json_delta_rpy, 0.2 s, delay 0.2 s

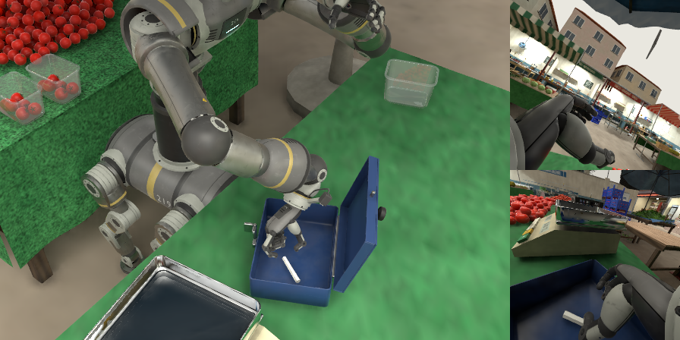R 605 -268 63, 41 -25 -88, -52 -85 0, 26, tips 13 12 91, 13 64 92, 5 37 62, -8 35 53, -18 32 49. L 604 -93 577, 36 -92 -14, -89 -30 -34, 59, tips 13 -4 105, 18 -75 106, 3 -76 105, -10 -77 102, -23 -78 91. Camera 1052 -976 1129, -44 58 -69, 79 61 0

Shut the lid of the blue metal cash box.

{"right": {"position": {"x": -36.6, "y": -24.0, "z": 5.3}, "rotation": {"roll": -1.4, "pitch": -1.8, "yaw": -1.6}, "grip": 0.51, "thumb": {"thumb_x": -0.3, "thumb_y": 1.8, "thumb_z": -0.7}, "index": {"index_x": -0.1, "index_y": 1.5, "index_z": 1.3}}, "left": {"grip": 0.75}}
